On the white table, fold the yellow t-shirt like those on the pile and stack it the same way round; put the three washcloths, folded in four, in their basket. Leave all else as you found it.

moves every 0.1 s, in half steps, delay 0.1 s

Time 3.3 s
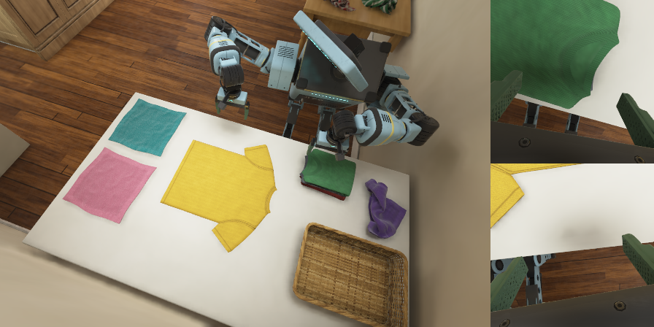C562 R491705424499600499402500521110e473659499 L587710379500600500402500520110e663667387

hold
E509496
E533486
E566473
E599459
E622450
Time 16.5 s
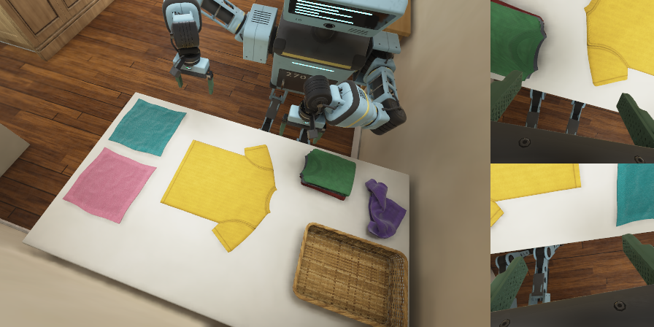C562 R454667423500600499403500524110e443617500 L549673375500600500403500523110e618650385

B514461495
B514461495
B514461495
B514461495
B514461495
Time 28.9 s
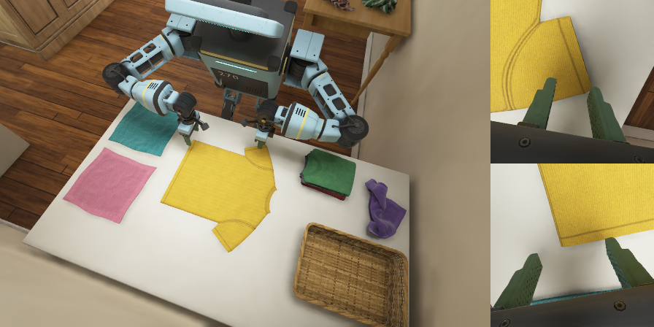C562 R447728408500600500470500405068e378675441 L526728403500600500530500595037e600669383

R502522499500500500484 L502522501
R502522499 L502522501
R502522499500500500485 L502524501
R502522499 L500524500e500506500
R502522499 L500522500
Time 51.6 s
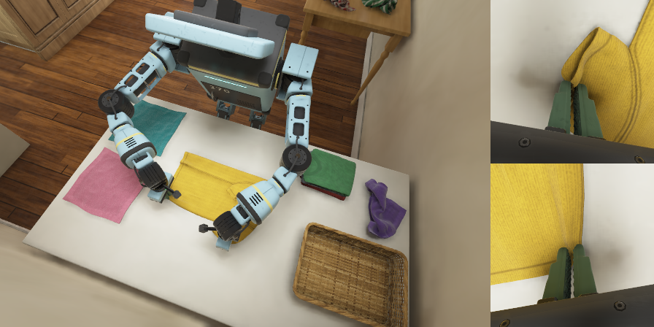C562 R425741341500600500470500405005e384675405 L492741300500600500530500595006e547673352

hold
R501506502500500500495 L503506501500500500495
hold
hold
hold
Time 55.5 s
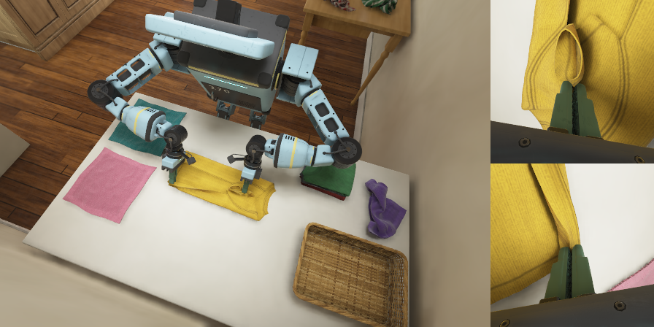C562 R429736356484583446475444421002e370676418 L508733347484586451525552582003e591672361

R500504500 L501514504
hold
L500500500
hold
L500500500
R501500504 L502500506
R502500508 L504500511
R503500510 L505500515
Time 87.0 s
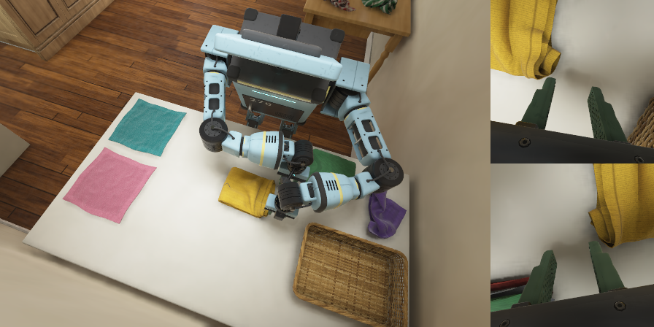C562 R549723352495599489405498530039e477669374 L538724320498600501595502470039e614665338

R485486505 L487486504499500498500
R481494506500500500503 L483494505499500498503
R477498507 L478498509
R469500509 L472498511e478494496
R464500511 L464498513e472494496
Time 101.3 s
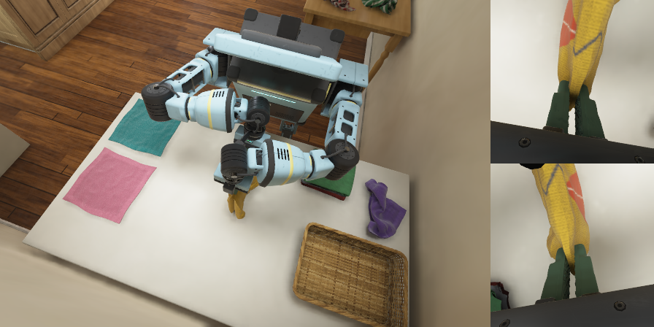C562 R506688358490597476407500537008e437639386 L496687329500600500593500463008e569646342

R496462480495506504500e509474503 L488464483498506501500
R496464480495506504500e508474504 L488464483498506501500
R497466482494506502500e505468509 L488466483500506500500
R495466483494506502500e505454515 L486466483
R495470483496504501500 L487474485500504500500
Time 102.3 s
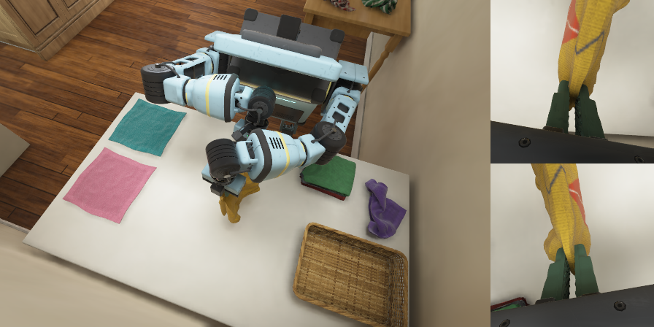C562 R504672349485594469411500545008e440628389 L490672321500600500589500455008e558638349

hold
hold
L499500498
hold
hold
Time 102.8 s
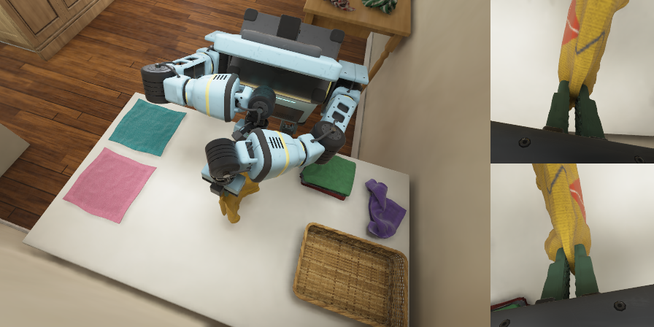C562 R504672349485594469411500545008e440628389 L489672321500600500589500455008e558637349

hold
hold
hold
hold
hold
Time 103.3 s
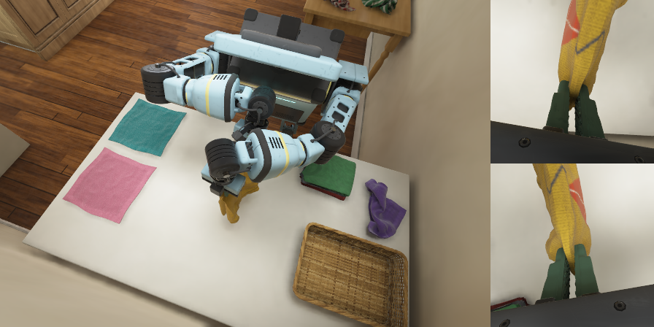C562 R504672349485594469411500545008e440628389 L489672321500600500589500455008e558637349

hold
B497502501
B490507503
B482513505
B475519507
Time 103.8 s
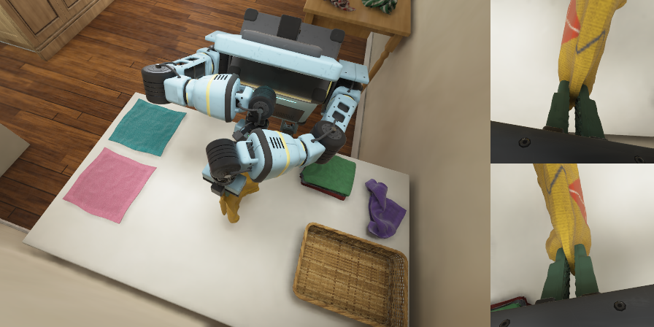C562 R505672350485594469411501545008e442628390 L491672322500600500589500455008e560637350

B469524508
B464528510
B459531511
B456533512
B454534513
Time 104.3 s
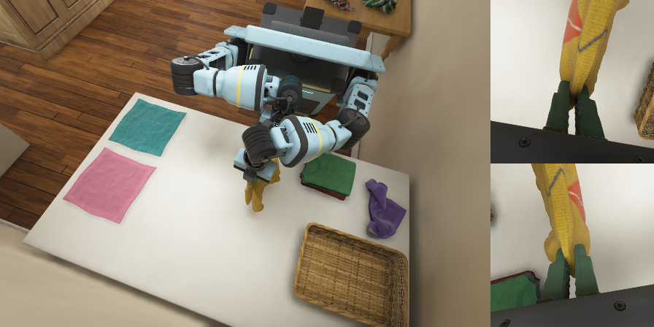C562 R527672362486594469409500542008e462628400 L514672333500600500591500458008e581637364

B453535514
B455534513
B457532512
B459530511
B463528510
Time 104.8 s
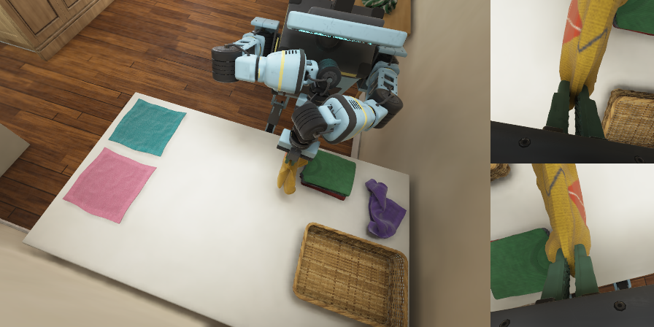C562 R557672380487594468407500537008e490628414 L545672351500600500593500463008e611637385

B469524509
B475519507
B481514505
B489509503
hold
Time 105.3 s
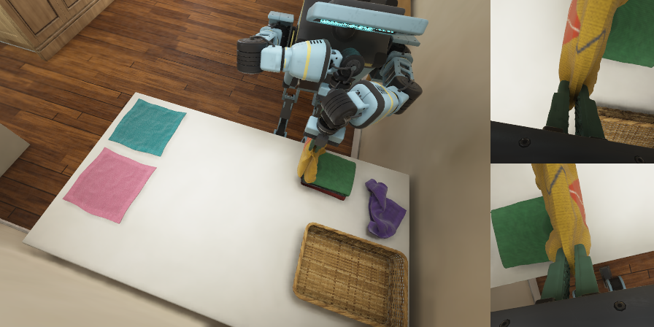C562 R576672393488594468406500534008e507628425 L565672363500600500594500466008e629637399

hold
hold
hold
hold
hold
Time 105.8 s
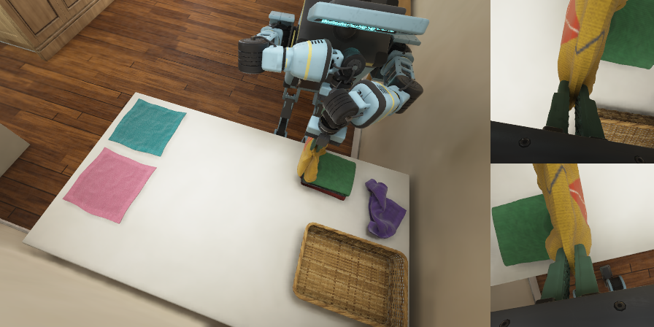C562 R577672393489594468406500534008e508628425 L565672364500600500594500466008e630637400

hold
hold
hold
hold
R500500500
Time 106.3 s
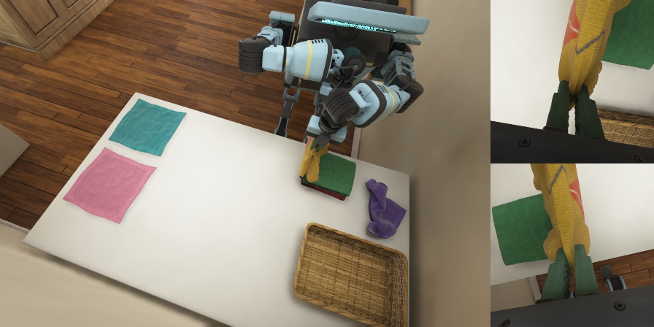C562 R577672393489594468406500534008e508628425 L566672364500600500594500466008e630637400

L500500500
hold
hold
hold
hold
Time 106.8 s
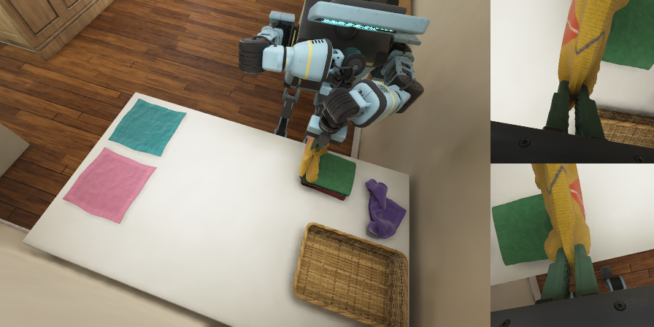C562 R577672393489594468406500534008e508628425 L566672364500600500594500466008e631637400

hold
hold
hold
hold
hold
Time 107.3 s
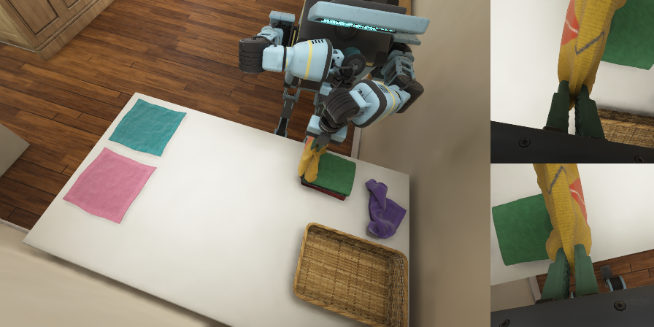C562 R577672393489594468406500534008e508628425 L566672364500600500594500466008e631637400

hold
hold
hold
hold
hold
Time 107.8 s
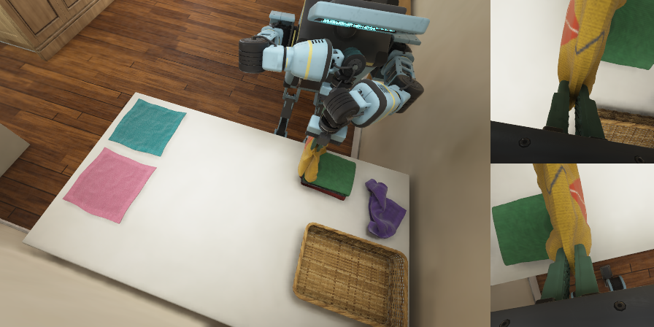C562 R577672393489594468406500534008e508628425 L566672364500600500594500466008e631637400

R485500509500500502500 L485502509501500504500
R471502518501500504500 L469502518501500508500
R463504521501500506500 L461504521504500509500
R463506521503502506500e473486519 L461508521504500511500
R465512521503502506500e478474524 L465512521504500511500
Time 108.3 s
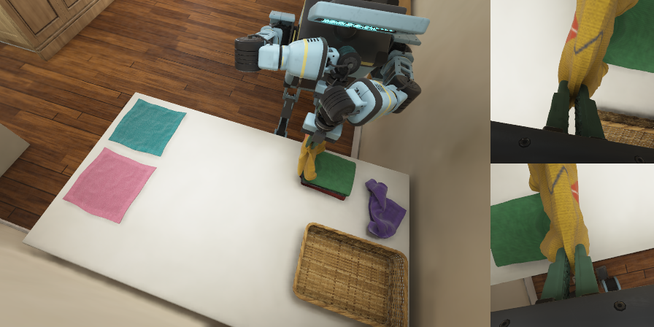C562 R572672396486594468406498534008e504628427 L560672367495600502594505466008e629638400

R467514520501500506500e475484521 L467516518504500511500
R469516518503500508500 L468518516504500513500
R470518514503500508500 L470520514504500513500
R474524511503500508500 L475528511504500513500
R477532510503500508500 L479534508504502511500
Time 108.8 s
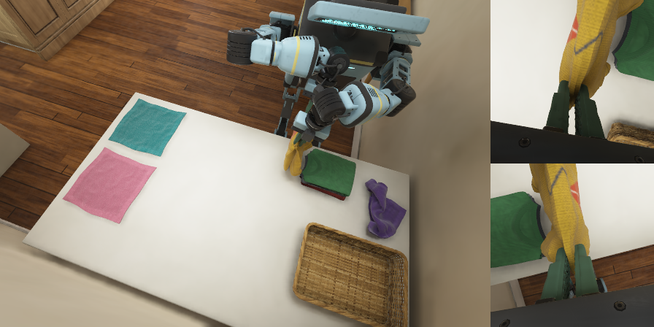C562 R563676401481594471406492534008e498626431 L551677372484599506593517466008e628643399

R481544508504502509500 L483544505504500509500
R485550505502502510500 L485548505504500509500
R492540503501500508500 L494538501503500508500
R502524500 L504522499501500506500
R517512495 L519512492e528504489
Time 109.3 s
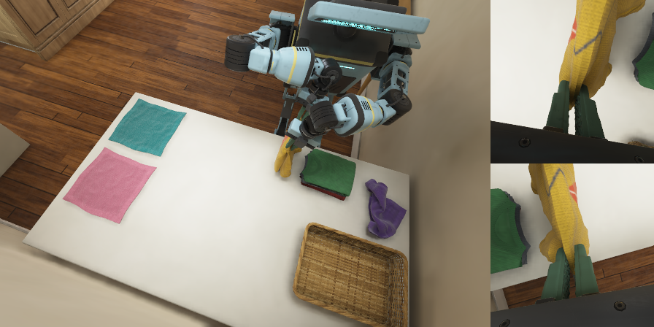C562 R558688403473593473408483535008e497630429 L547688373475596509590526466008e630652397

R533508490 L534506488
R546506484 L547504481
R555504480500500498500e551496479 L555504478
R561504479e557498477 L559504477
R561502479500500498500e557498479 L561502477
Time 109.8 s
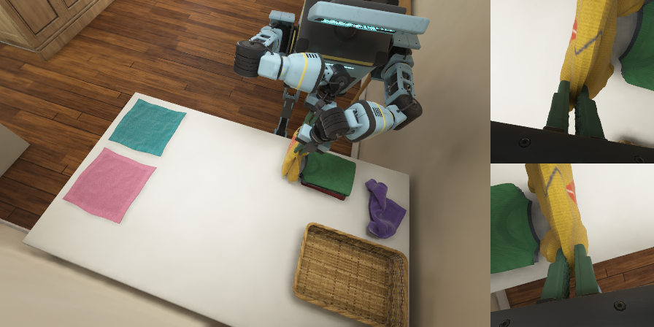C562 R567690400473593473408484535008e506631425 L557690370474596509590527466008e641654393

R559504479 L557504477
R556506482500500498500 L553508480
R548508483499500496500 L546508484
R544510486 L541510482500500498500
R540512487497498496500 L540512485
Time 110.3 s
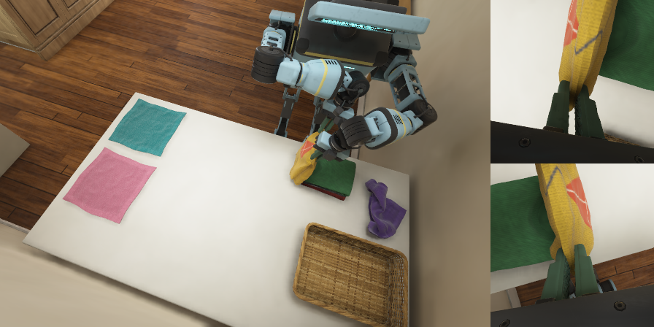C562 R583691394475593473407485535008e521632420 L572691364474596509590528466008e654656391

R540514487497498494500 L538514485500500498500
R536516487499500494500 L536514485
R534516488 L534516486e528502499
R532516488499500496500 L530516486498500498500
R533516490497500496500 L528516489
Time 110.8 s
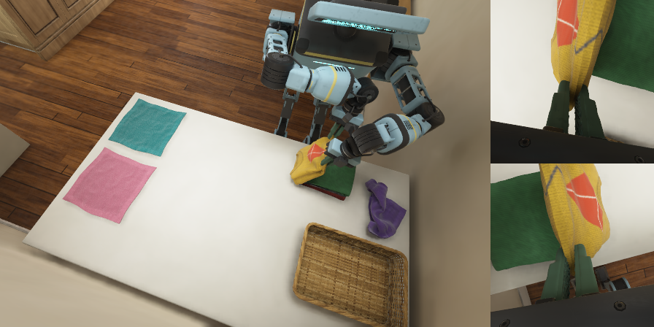C562 R594696390479593472407489535008e531637417 L583696360476597509590526466008e663658391

R529514491497500496500e526504497 L528514489
R525514491 L525514489
R515508495500500498500 L515508493500500498500
hold
hold
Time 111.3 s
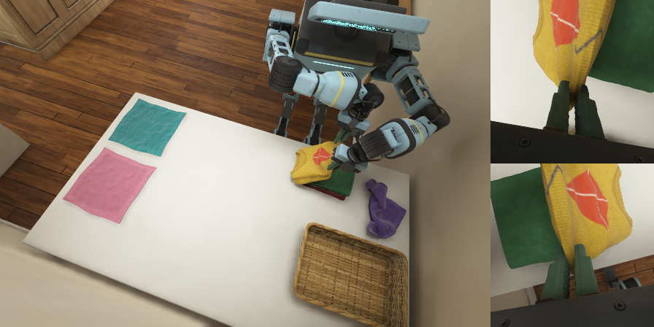C562 R600699387481594471407492535008e536638416 L589699358477597508591524466008e667660391

hold
L500500500
hold
hold
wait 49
Re497522494
